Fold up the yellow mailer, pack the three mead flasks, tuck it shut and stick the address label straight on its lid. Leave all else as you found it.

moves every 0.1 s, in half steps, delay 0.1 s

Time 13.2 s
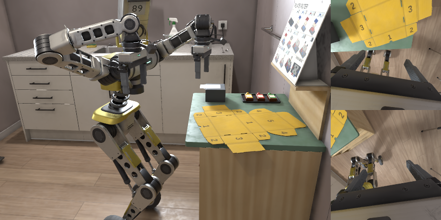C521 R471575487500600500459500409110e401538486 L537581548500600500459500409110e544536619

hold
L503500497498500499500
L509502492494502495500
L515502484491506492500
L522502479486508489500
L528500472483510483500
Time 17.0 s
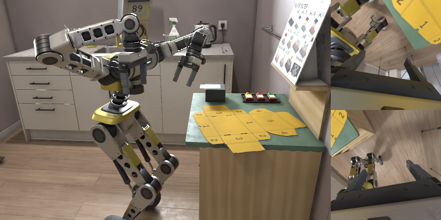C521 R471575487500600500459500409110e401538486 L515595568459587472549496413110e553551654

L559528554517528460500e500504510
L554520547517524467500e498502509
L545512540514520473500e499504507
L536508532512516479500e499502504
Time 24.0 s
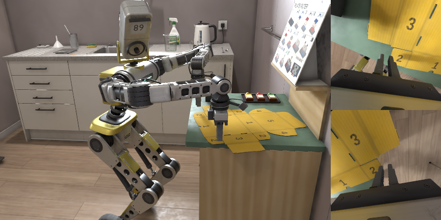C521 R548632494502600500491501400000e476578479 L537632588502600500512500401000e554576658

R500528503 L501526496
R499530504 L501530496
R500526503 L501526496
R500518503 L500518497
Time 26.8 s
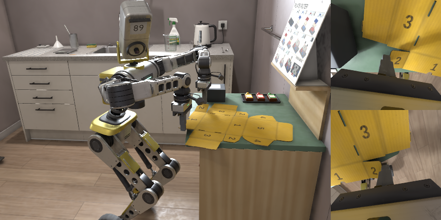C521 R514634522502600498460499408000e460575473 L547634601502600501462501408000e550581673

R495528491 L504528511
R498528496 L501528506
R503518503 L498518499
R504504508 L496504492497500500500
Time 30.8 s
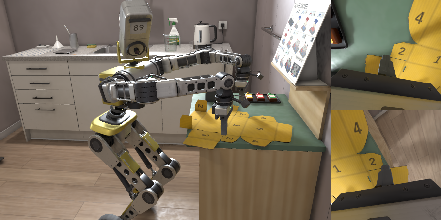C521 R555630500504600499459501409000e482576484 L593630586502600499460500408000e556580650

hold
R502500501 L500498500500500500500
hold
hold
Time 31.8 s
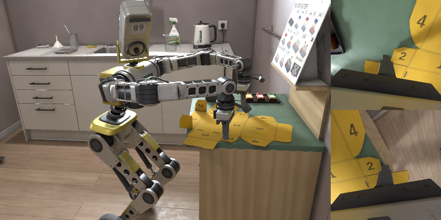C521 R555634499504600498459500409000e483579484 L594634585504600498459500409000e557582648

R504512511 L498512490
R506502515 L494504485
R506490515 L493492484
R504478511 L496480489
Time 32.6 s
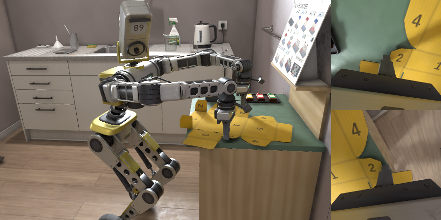C521 R556635502503600497458499409000e485578485 L593635581505600499459501409000e557581646

R496526489e492502494 L505526509
R497526495e498508496 L502528507
R500518503 L498518499
R504504508501500498500 L498504490499500502500
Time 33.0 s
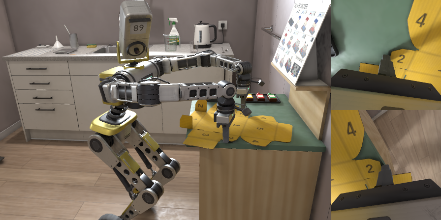C521 R556638501504600498458500409000e484579485 L594638583504600498459500409000e557584647

R507488511508500496500 L496490489492500504500
R505478509516500493500 L493478489484502507500
R504474514524500489500 L493472486476502511500
R506474518531500487500 L493474484469500513500
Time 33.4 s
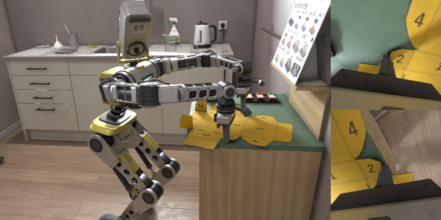C521 R556637502506600503458506409000e483580484 L593637582502600493459494409000e557584648

R508478519535500485500 L492478481465500515500
R509480523533498485500 L489480476467500515500
R513480534519498492500 L484480466481500508500
R519482544504500498500 L480482455496502502500
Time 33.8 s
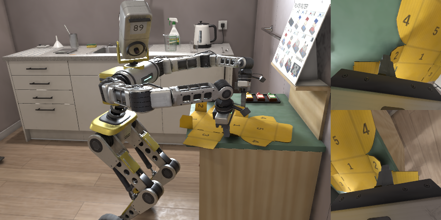C521 R558632504517595526460530414000e477583479 L592632579492595470461470413000e556587654

R520484545493500502500 L481484454505500497500
R519490544488500505500 L481488456512500495500
R520500545491500505500 L481500456
R520510545496500502500 L480510455504500498500
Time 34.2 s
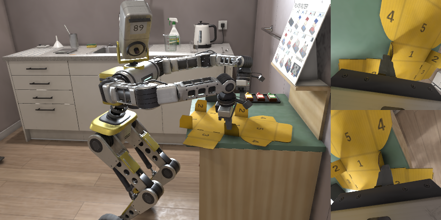C521 R562629514515596523460528413000e483580484 L588629570493596473460472413000e557584647

R518522541 L481522456
R516530537 L483530460e501506470
R515538533 L487538469e501508477
R511540527 L489540476
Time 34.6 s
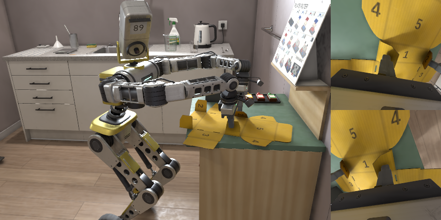C521 R566633523514597522460526412000e489581489 L583633560494597475460474412000e557585639

R506526515 L493526486
R502508504 L497508495
hold
hold
R502488501496500502500 L496466502508500496500
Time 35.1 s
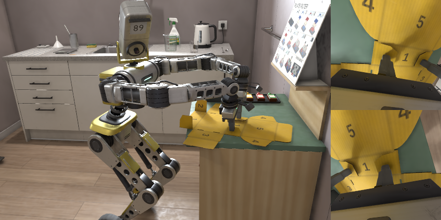C521 R568638526515597521459525412000e491584491 L582638557494597475460475412000e557586637

R498470499492500504500e505470512 L490426510518500491510
R494454498490500502500 L475408524517500488507
R491452498490500502500 L456422534515500489517
R488452498489500504500 L436454546510498488500
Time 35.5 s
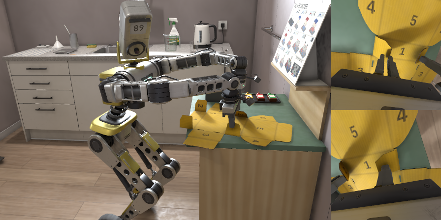C521 R567632526513598516459520411000e492579493 L579625560500599484458486410005e556578636

R487452497489500507510 L420480551505498488511
R492460488491500511500 L412492554500498487500
R498470477493500518517 L412496554500500487506
R503482471495498522500 L413500556500500487500e486482555
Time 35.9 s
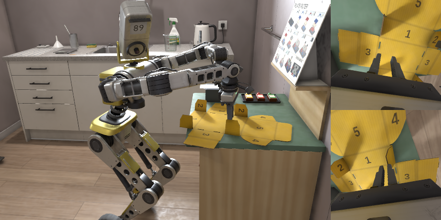C521 R565622525507599509458511410010e493573496 L563618571510599488459493409028e554572649

R507494469497498523513 L415506557501500486506e485482550
R509502466499498523500 L415510560501500486500e486486543
R511502468501498521500 L422512557500500487500e486488533
R505500481500500513500 L452508536501500493500
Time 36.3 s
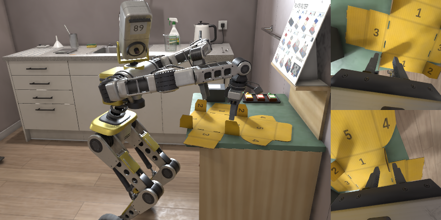C521 R566620518490599507458502409036e500574506 L544619584522597488458498409040e552568660

hold
hold
hold
R499520504 L503522500500498500500
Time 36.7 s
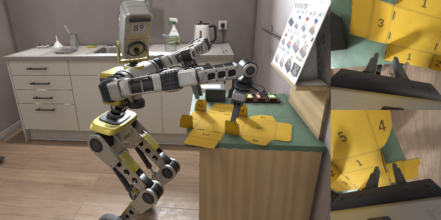C521 R566620516484598508458500409036e504575512 L538620588525596488458500409040e551567662

R498542509500498500500 L507542498
R497552510 L509550495
R495548509500498500488 L509546495500498500486
R496528507 L506528499
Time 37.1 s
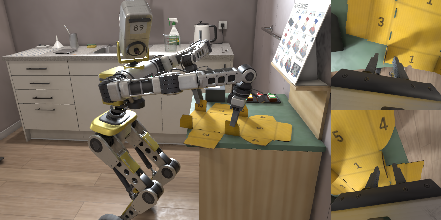C521 R566626517484598507459500409036e503578509 L540626588525596489459500409040e552571661

R499510502
L500500500
R500500500500500500488 L500498497500500500487
hold
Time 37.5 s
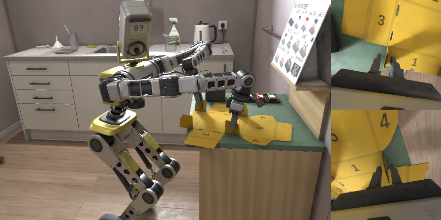C521 R566631518484598507460500408024e502580507 L540631588525596489460500408026e553573661

R502500501500500500488 L500500500500500500487
hold
R500500500
hold
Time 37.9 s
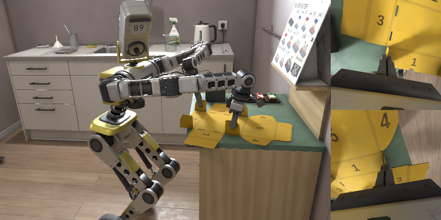C521 R566631518484598507460500409002e503580508 L540631587525596489459500409002e553573660

R498498499498500499500 L502500501502500501500
R496496499493500486500 L506496499505500512500
R492492501487500471500 L508494499511498524500
R487490503485500465500 L510492498514498530500
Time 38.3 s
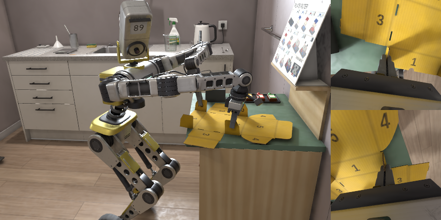C521 R565631519488599505459500409002e501578504 L541631587521597490459500409002e553573661

R485490503482498462500 L511492496515498533500
R483492504482498459500 L514494496515498535500
R483492504481498456500 L514494496518498535500
R482494506480498458500 L515496494518498535500e508506465
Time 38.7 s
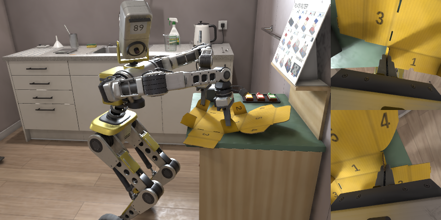C521 R562628520521597491459500409002e489572491 L544628586493600502459499409002e554575657

R482496506482500459500e461476475 L515498494516498537500
R482498506482498459500e467482481 L517498496515498535500
R482500506482498459500 L515500494516498534500
R482502506482498459500 L515502494518500535500
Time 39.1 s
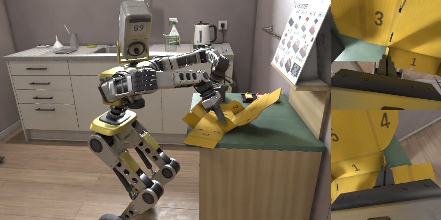C521 R558628522550583478459500409002e480568485 L547628585466593514459499409002e556578649

R482504506482500459500 L515504494518500535500e503510448
R490504502489500478500 L511504496514498527500e500498459
R507502495504498517500
R518500491515500541500
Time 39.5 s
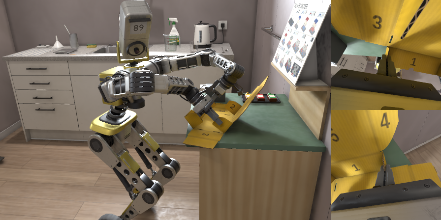C521 R555628523567568470459500409002e478569483 L550628583447581523459499409002e557580639

R520502491517500545500
R520504491517500545500
R522504492517500545500
R517504496513500534510
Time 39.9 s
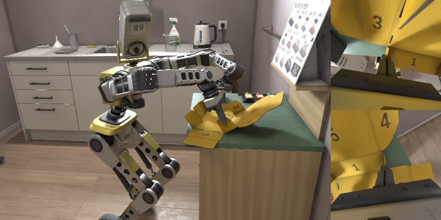C521 R560628521537592484459500409002e481567486 L550628583446581523459499409002e557580639

R508502496506498518506
R504502498501498506508
hold
R497498500500500497524
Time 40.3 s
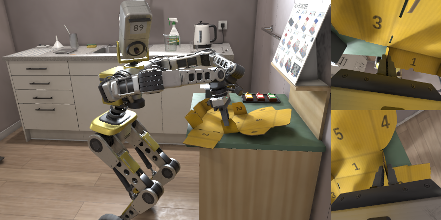C521 R561628520525596489460500408012e485569489 L550628583446581523459499409002e556580639

R487492503
R471492510496502492500
R454496519494500485500 L502502501
R440502526492500481500
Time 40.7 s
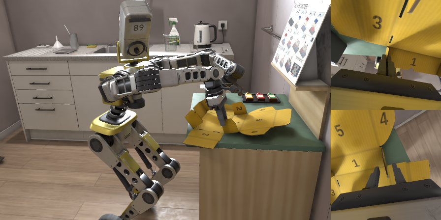C521 R557627522530595487459500409036e483568488 L550628583446581523459499409002e556580639

R436502528492500481500
R435502529492500481500
R436502528492500481500e475482493
R436502528491500482500
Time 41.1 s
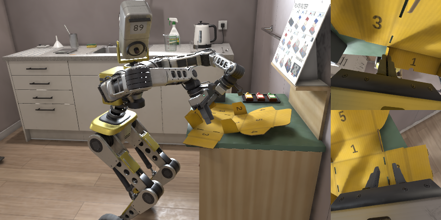C521 R543627528544588481460500408036e475565483 L550628583446581524459499409002e557580639

R436502528491500482500
R451502522494500485488
R477502509
hold
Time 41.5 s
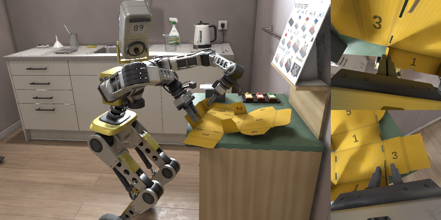C521 R531628534554581477460500408024e473562483 L550628583446581523459500409002e556580639

hold
R502500501499500502488
hold
R500500500500500500500
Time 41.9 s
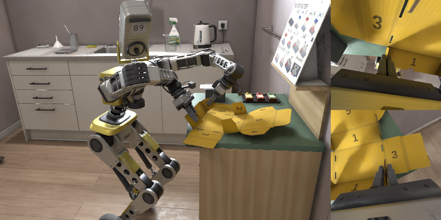C521 R531628534554581476460500408012e473562484 L550628583446581524459500409002e556580639

hold
R500502500500500500488
hold
hold
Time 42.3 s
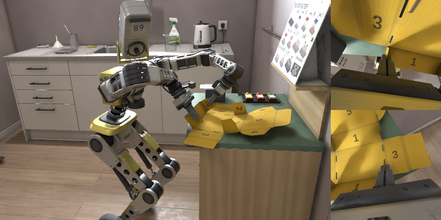C521 R531628534554581476459500409002e473562484 L549628583446581523460499408002e556580639

hold
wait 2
L503502503503500500516
hold
hold
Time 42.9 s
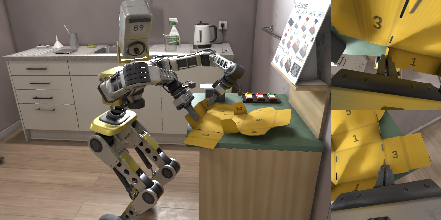C521 R531628534554581476459500409002e473562484 L550628583446581523460499408004e557580639

hold
L500500500500500500518
hold
hold
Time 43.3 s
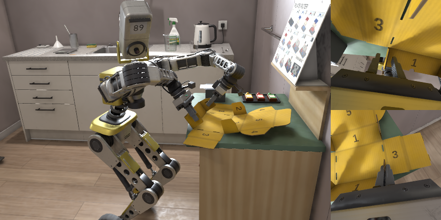C521 R531628534554580476460500408002e473562484 L550628583446581524460500408036e557580639

hold
R504504498504500511500 L518500491498500496500e496488492
R511508496511500527500 L551500479496502486500e494476469
R515512494517500540500 L574500470492502481500e492480462
R515512494520500542500 L582500466491500480500e493488455
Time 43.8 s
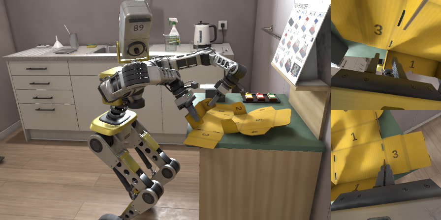C521 R532628533546586479460499408002e473562483 L555628581450583522460500409036e556578636

R515514494518500541500 L582500466491500480500e492498452
R515516494518500541500 L579498467492502478500
R512518495518500541500 L579500467492502478500
R509518495518500541500 L582500466491500480500
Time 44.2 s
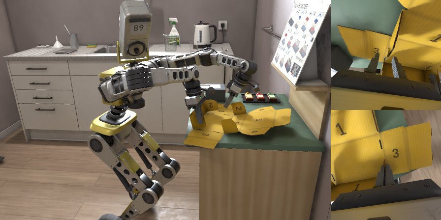C521 R535630532521597491460500408002e477566484 L570628574461591517459500409036e554577625

R507514498513500531500 L563500474493500484488
R506510499506500515500 L530500486
L507500495498500496488
R501504498
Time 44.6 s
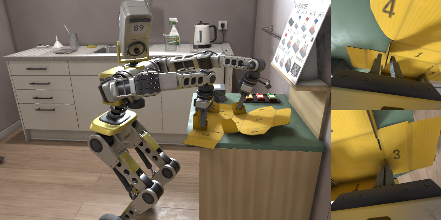C521 R537634531495600503460500408002e482571486 L585627568473596512459500409024e550579614

R500506500 L501500498500500500488
L500500497
R498508499
hold
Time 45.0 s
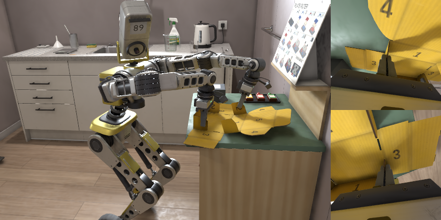C521 R537634531495600503460500409002e483571486 L585627567473596512459500409002e550579614

L499500502498500493500
L495500503494500482500
L491498505490500474500
R501508496 L491500505488502470500
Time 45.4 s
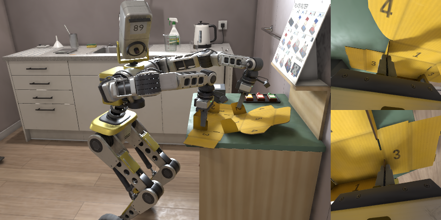C521 R537634531494600503460500409002e483571486 L584627568477597510459500409002e552576620

R502508494498502499500 L490500502487502466500
R508508491 L494504498485504462500
R513508485500504497500 L499506492483504460500e495474553
R514508483500504497500 L502510491483504460500
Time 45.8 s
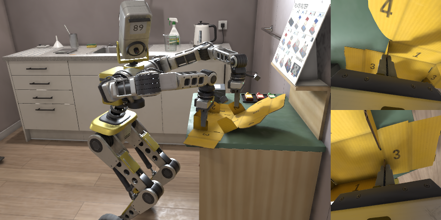C521 R537634531494600503459500409002e483571487 L581626568504600498458500409002e554570637

R514506483500504497500 L503512490485506462500
R515506484500504497500 L505516491483506460500
R517506483500504497500 L505520491483504460500
R515506484500504497500 L505522491482504462500
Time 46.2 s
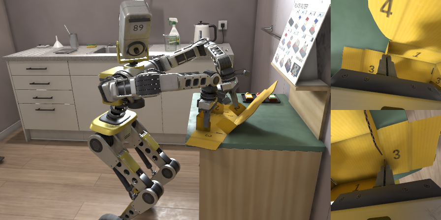C521 R540634528494600503456500410002e483572486 L581626566529595486456500410002e553566645

R515508484498504499500 L505526491484506463500
R514508486498504499500 L505530494484504463500
R513506487 L505532494484504463500
R510506488500502497500 L503534497484504469500
